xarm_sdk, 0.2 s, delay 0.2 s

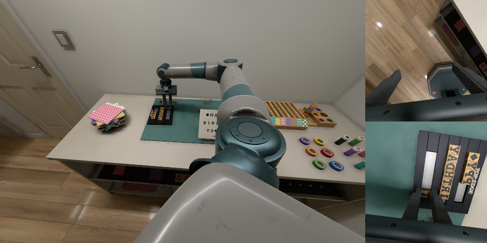R 565 -559 39, 0 0 -100, 83 55 0, 23. L 579 218 263, 0 0 -100, 0 -100 0, 128. Base. Head -55 46. Camera 102 -68 590, 40 -57 -72, -82 -57 0
right.set_servo_cartesian([565.3, -559.3, 39.4, -179.8, -0.1, 123.6])
right.set_gripper_position(153)
left.set_servo_cartesian([579.2, 218.1, 262.7, -179.9, 0.1, 0.1])
left.set_gripper_position(850)
base.move(0.0, 0.0, 0.0)
head.move(-55.1, 45.8)

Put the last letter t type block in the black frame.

right.set_servo_cartesian([565.6, -561.1, 34.7, -179.9, -0.1, 123.6])
right.set_gripper_position(114)
left.set_servo_cartesian([578.8, 218.5, 262.8, -180.0, 0.1, 0.1])
